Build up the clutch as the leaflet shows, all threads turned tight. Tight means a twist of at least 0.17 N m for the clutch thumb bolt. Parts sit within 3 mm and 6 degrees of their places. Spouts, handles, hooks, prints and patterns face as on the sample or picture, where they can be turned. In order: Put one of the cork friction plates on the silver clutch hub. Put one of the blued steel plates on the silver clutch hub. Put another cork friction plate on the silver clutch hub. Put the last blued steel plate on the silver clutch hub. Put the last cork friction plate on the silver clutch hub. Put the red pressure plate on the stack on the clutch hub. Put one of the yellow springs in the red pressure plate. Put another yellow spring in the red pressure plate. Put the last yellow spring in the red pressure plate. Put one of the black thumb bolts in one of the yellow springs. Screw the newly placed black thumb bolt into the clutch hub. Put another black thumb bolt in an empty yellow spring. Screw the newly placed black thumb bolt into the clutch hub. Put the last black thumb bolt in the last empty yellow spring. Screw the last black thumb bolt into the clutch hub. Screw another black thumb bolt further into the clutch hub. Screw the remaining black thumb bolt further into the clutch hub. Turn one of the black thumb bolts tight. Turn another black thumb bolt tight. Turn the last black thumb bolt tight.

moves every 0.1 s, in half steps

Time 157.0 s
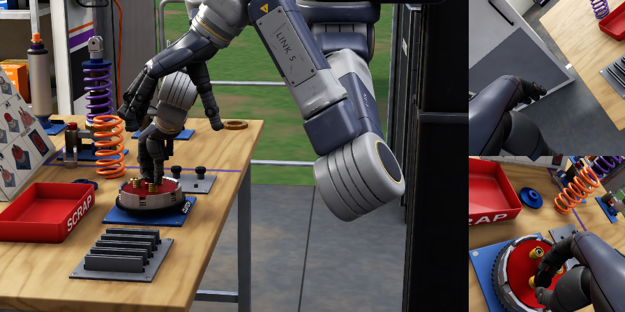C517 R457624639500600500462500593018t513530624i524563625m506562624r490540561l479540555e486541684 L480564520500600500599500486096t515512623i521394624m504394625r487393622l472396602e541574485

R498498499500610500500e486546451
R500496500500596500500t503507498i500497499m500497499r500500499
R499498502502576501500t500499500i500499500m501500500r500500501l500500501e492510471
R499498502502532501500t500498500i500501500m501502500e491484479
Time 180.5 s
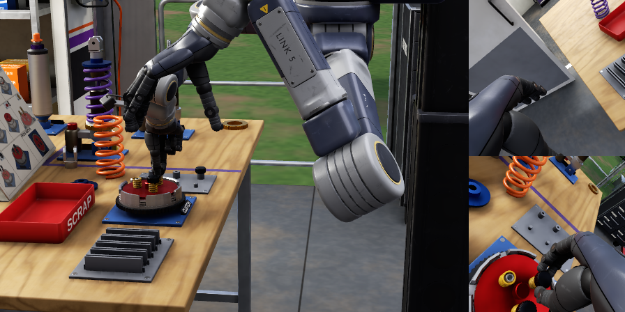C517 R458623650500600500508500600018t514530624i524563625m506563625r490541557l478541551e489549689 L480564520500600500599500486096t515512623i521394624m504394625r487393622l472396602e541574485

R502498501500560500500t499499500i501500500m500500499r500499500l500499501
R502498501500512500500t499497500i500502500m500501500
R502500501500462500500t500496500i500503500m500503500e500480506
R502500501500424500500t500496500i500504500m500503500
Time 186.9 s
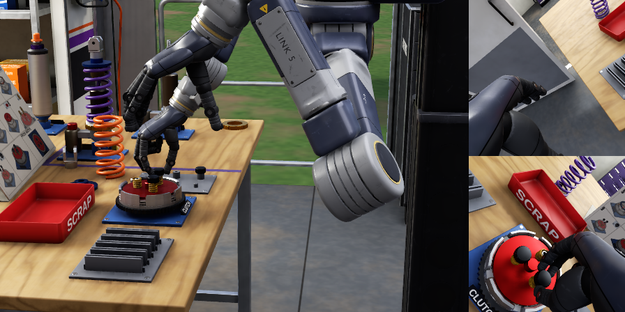C517 R459624651500600500402501478018t515531624i524564625m506563625r490540565l479539559e509520711 L480564520500600500599500486096t515512623i521394624m504394625r487393622l472396602e541574485

Rt500502500i499497500m500499500
R500498500499504502500t501508498i499494499m500496499r500501499l500501499
R500500500499522502500t502516495i499491497m500493497r500500497l500500497
R502500501500548500500t501512497i499494498m500495498e479526489
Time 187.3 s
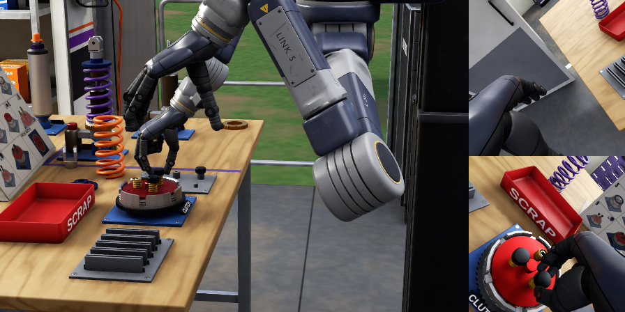C517 R459624651500600500400500491017t515531624i524563625m506563625r491540564l479539557e508523711 L480564520500600500599500486096t515512623i521394624m504394625r487393622l472396602e541574485

R500498500500578500500t501509498i499496499m500497499r500500497l501500497
R500498500500598500500t501507498r500500497e446554458
R500498500500608500500t502506498i499497499m500498499l500501498e438556440
R500498500502610501500t502505499i499498499m500499500r499500497l500500498e442558435
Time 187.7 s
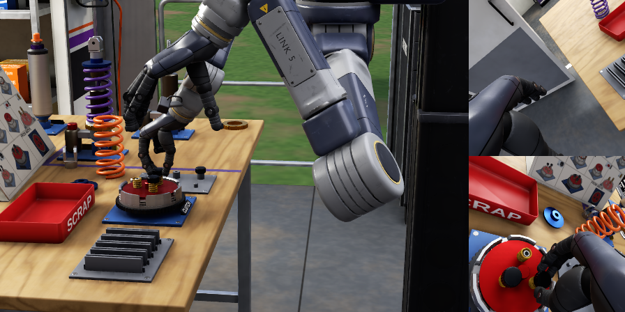C517 R459624651500600499420501560018t514529624i524563625m506563625r491540561l479540555e498533703 L480564520500600500599500486096t515512623i521394624m504394625r487393622l472396602e540574485

R500498500502610501500t502504499r499501498l500501499e450556436
R500498500502610501500t502506499l500501499
R500498500502610501500t503508498i500497499m500498499r500502499e472552447
R500500500500606500500t502506499i500498500r500501499e480542455
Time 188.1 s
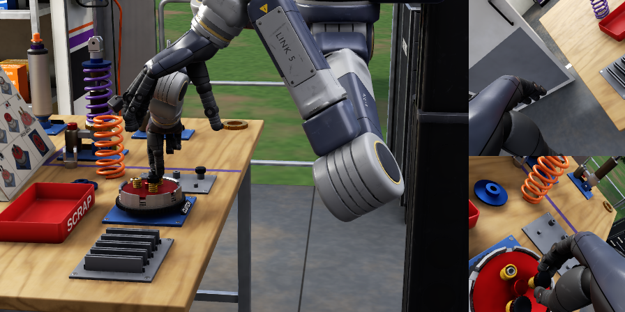C517 R458623650500600500491500600019t514530624i524563625m506564625r490541559l479541553e490545691 L480564520500600500599500486096t515512623i521394624m504394625r487393622l472396602e541574485

R500500500500586500500t501502500i500499500m500499500r500499500e487524469
R500500500500558500500t500498500i500501500m500501500l500499500e488500476
R502500501499510502500t500497500i500502500m500502500
R502500501499464502500t500496500i499503500m500503500
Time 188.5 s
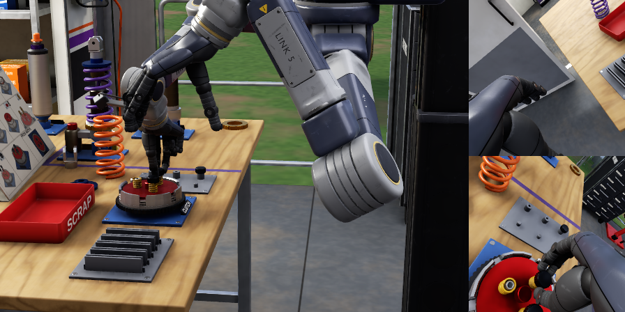C517 R458624650500600500517500599023t514528624i524565626m507565625r490540559l478540553e487547686 L479564520500600500599500486096t515512623i521394624m504394625r487393622l472396602e540574485

R501498503500426500500i499503500m500503500e507464520
R501498503500402500500
R503500503500392500500i500502500m500502500r500500502l501500502
R504500502500390500500t501499500l500500503
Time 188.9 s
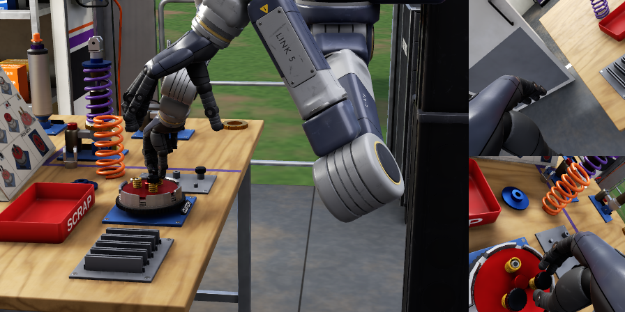C517 R458624650500600500446500584028t514525624i523568625m507568626r490540560l479540554e491539693 L480564520500600500599500486096t515512623i521394624m504394625r487393622l472396602e541574485

R504498502500392500500i501501500l500500503e542454561
R503498503498392499500r500500502l500500503e554448563
R501500503499392497500r500500502e559442561
R502500501500394500500t500504500i500495500m500495500r500500505l501499503
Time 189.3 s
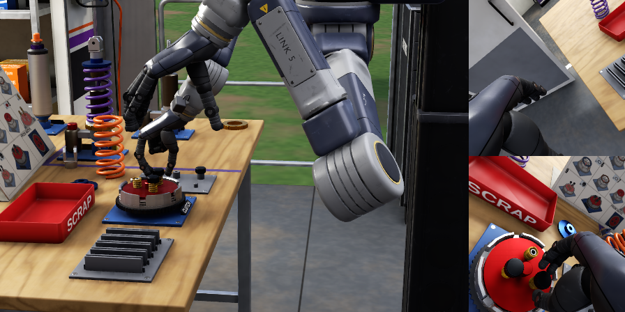C517 R458624651501600500401501517029t515525624i524568625m507569626r490540563l478540558e501528706 L480564520500600500599500486096t515512623i521394624m504394625r487393622l472396602e540574485

R501498503499414502500t500505500m500494500e547454532
R503498503498442499500t500505500e534474523
R499498502498490499500t500503499i500498499m500498499
R500498500499538502500t501509497i499494498m499496497r500501498l500501498
